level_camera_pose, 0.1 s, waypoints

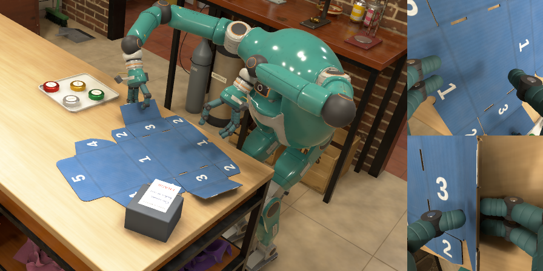R -88 889 1490, 28 81 -52, -52 58 63, 13, tips 0 -18 130, 12 12 131, -12 12 131. L 154 802 1298, -44 86 -27, -84 -50 -20, 70, tips 0 44 144, 12 -43 146, -12 -43 146. Base. Camera 1716, 8 54 84, 99 -15 0
R478722622528581448448558563013t500500500i500500500m500500500 L539701575456586473416450480070t500500500i500500500m500500500 B500500500

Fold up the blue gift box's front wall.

R478721622527582449447557563001t500506500i500494500m500494500 L536701583457585469425447460069
